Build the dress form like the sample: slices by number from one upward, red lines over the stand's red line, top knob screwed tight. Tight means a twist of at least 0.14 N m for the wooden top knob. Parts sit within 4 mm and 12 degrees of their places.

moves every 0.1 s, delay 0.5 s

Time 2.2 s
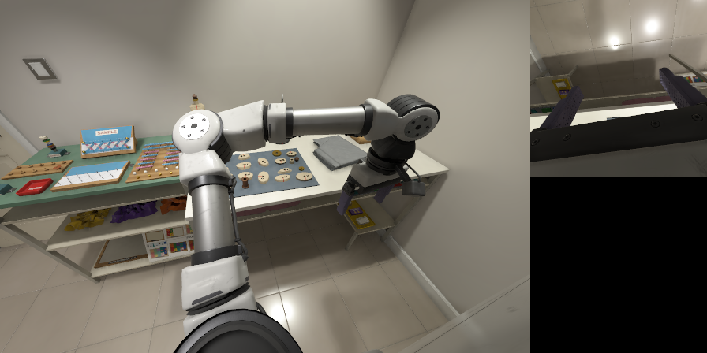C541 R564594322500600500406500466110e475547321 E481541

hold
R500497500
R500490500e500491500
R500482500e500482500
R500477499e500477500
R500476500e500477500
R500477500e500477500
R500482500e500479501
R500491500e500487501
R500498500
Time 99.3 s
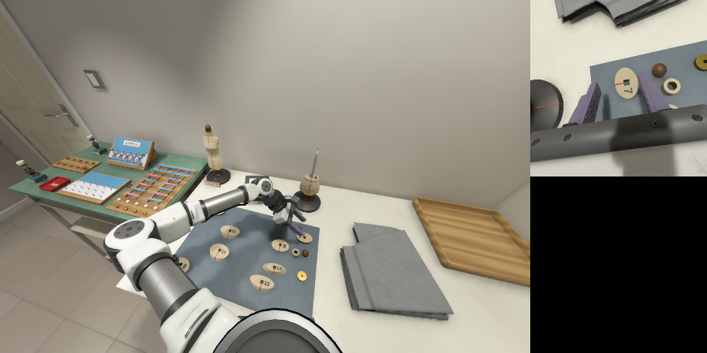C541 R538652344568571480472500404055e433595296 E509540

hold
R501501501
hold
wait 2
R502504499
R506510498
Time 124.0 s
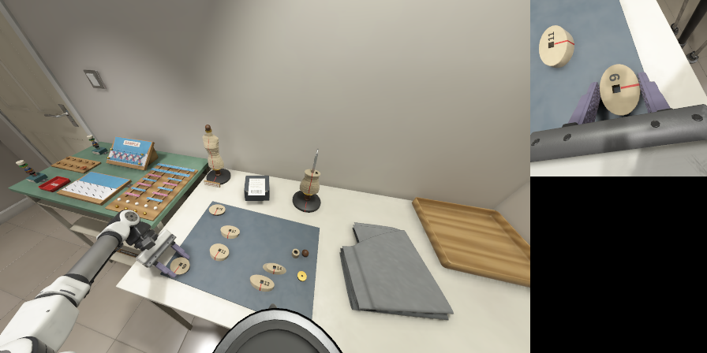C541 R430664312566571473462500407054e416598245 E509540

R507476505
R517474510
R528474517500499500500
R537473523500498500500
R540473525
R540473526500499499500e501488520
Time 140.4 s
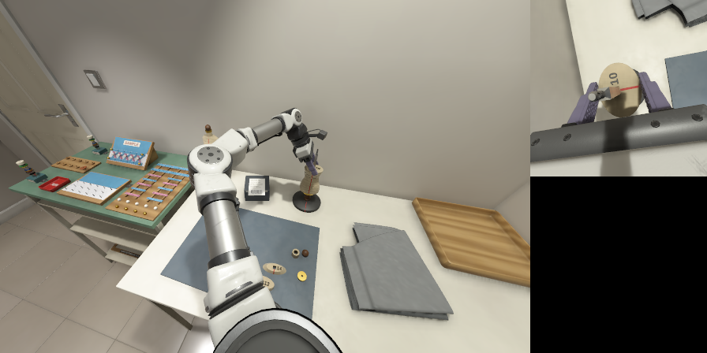C541 R554617391551585487475500403056e473565325 E509540

hold
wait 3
R498497501
R494493502
R489486503
R483478504
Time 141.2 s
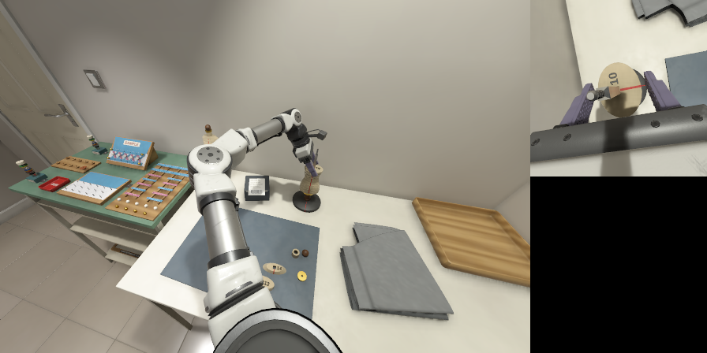C541 R554617391551585487475500403070e472566325 E509540

R477480502
R471490496499501498500
R466502488499502497500
R462513481499502497500e464503481
R460519476499502497500e461507478
R460522473
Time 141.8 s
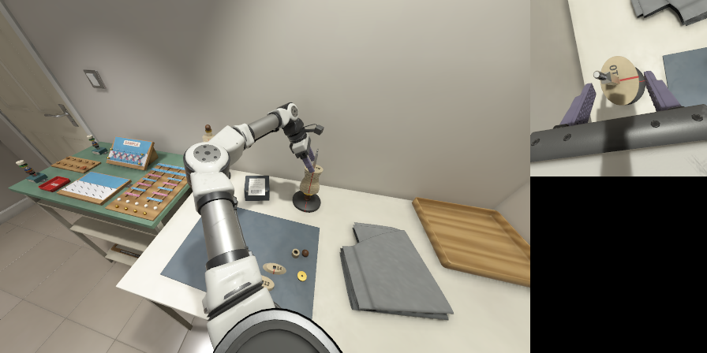C541 R549611392551585487475500403070e471563323 E509540

R461523472499501498500
R462522471498502497500
R462522471498502497500
R462522471499502498500
R461521470499502498500e473510469
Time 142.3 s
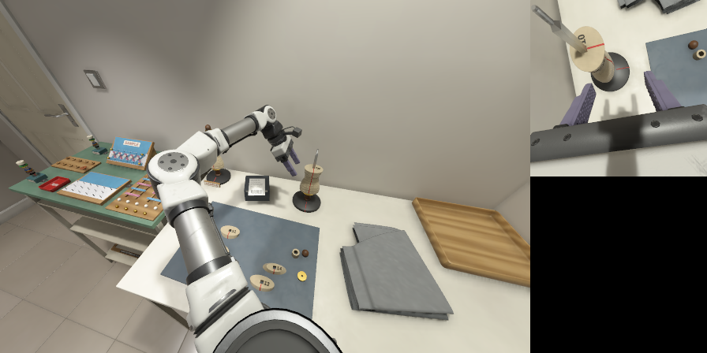C541 R530613384555582484472500404070e455565315 E509540

R461520470499502497500e475511468
R461520470499502497500e477513467
R461520470498502498500e480511467
R461519470498502498500
R461519470499502498500
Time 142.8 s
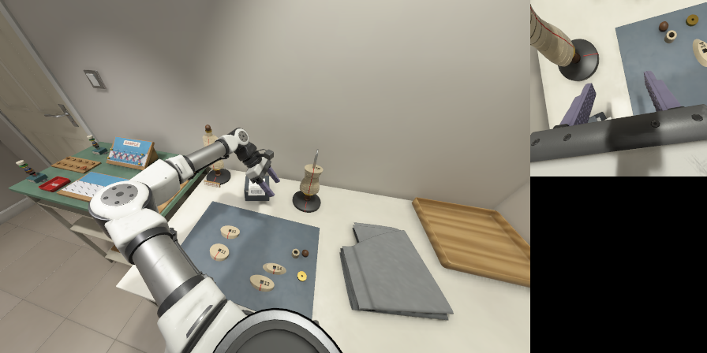C541 R509626369558579482470500405070e436572299 E509540

R461519470499502498500
R461519470499503498500
R462520471499502497500
R462520472498502497500
R464519474498502498500
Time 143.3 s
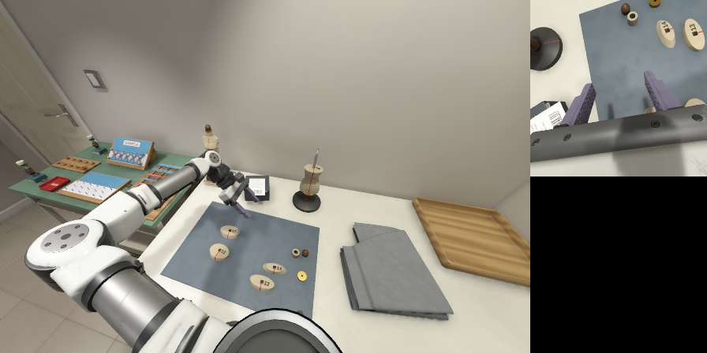C541 R488636352561576478466500406070e424578281 E509540

R470516478499502499500
R478512484499501499500e498502488
R485508490
R492504495500501500500
R497502498
